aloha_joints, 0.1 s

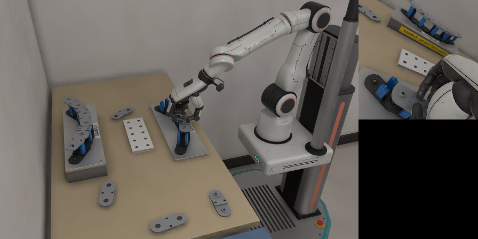R joints -8 -23 133 -33 42 26, 492 31 70, 1 0 -100, 97 -25 1, 2, tips 25 49 153, 26 82 154, 9 62 105, -14 57 94, -30 56 85. Torso joints 354. Base. Camera 809 1116 828, -22 -81 -55, -96 27 0
[-0.141, -0.393, 2.319, -0.582, 0.740, 0.447, 0.01, 0.025, 0.049, 0.153, 0.026, 0.082, 0.154, 0.009, 0.062, 0.105, -0.014, 0.057, 0.094, -0.030, 0.056, 0.085, 0.354, 0.000, 0.000, 0.000]

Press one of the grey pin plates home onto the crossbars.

[-0.143, -0.385, 2.342, -0.590, 0.716, 0.472, 0.03, 0.024, 0.048, 0.155, 0.024, 0.086, 0.157, 0.009, 0.062, 0.105, -0.014, 0.057, 0.094, -0.030, 0.056, 0.085, 0.354, 0.000, 0.000, 0.000]
